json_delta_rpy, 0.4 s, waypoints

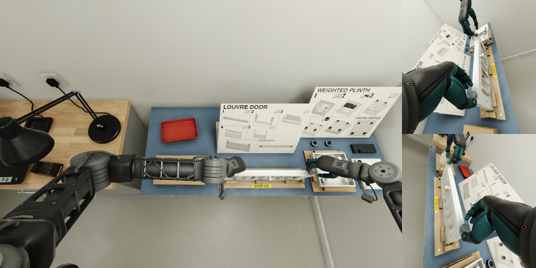R 481 -411 990, 0 -1 -100, 37 93 -1, 32, tips 15 24 124, 24 70 126, 6 70 126, -10 40 65. L 386 -75 989, 0 1 -100, -65 76 1, 33, tips 15 -23 125, 24 -70 126, 7 -71 125, -10 -41 65. Base. Head 16 67. Camera 216 16 1732, 38 10 -92, 27 -96 0

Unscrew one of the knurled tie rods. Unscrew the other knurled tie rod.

{"right": {"position": {"x": 0.6, "y": -0.2, "z": 1.5}, "rotation": {"roll": 0.8, "pitch": -0.7, "yaw": -35.4}, "thumb": {"thumb_x": 0.1, "thumb_y": -0.1, "thumb_z": 0.0}, "index": {"index_x": 0.0, "index_y": -0.1, "index_z": 0.0}, "middle": {"middle_x": 0.0, "middle_y": -0.1, "middle_z": 0.0}, "ring": {"ring_x": 0.0, "ring_y": 0.0, "ring_z": 0.4}}, "left": {"position": {"x": 3.7, "y": 0.5, "z": 1.4}, "rotation": {"roll": -0.5, "pitch": 0.4, "yaw": -35.0}, "thumb": {"thumb_x": 0.0, "thumb_y": -0.1, "thumb_z": 0.0}, "index": {"index_x": 0.0, "index_y": -0.1, "index_z": 0.0}, "ring": {"ring_x": 0.0, "ring_y": -0.1, "ring_z": 0.0}}, "base": {"forward": -0.1, "left": 0.1, "turn_left": 0.0}}
